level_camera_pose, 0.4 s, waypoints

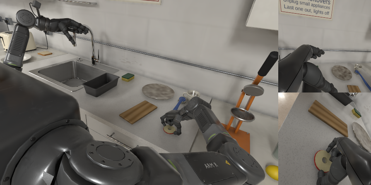R 192 550 610, 1 100 0, -63 0 78, 35, tips 15 12 111, 15 81 112, 7 43 72, -10 40 63, -21 39 57. L -281 169 831, 81 59 -4, -32 37 -87, 96, tips 15 12 123, 21 -106 124, 4 -106 125, -13 -107 122, -28 -104 102. Camera 552, 4 49 87, 100 -7 0
R548638403501600500437500578035t500500500i500500500m500500500r500500500l500500500 L430542458581559496468537413096t500500500i500500500m500500500r500500500l500500500

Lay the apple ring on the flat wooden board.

R548628402501600501437500578020t500506500i501495499m500500495r500500495l500500497 L430542458581559496468538413096
